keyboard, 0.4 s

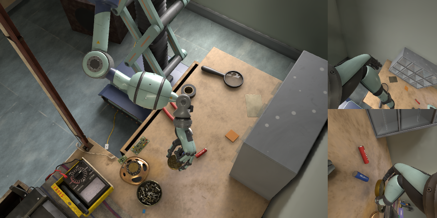R -7 1083 387, -54 71 -44, 63 0 -78, 31, tips 14 16 124, 15 79 125, 7 45 63, -11 43 56. L 216 716 922, -19 64 -74, -95 -31 -3, 96, tips 15 12 123, 21 -106 124, 4 -106 125, -13 -107 122. Camera 1127, -4 87 49, 100 4 0

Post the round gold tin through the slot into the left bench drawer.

R> a1 r17 w21 i1 e4 l7 x15
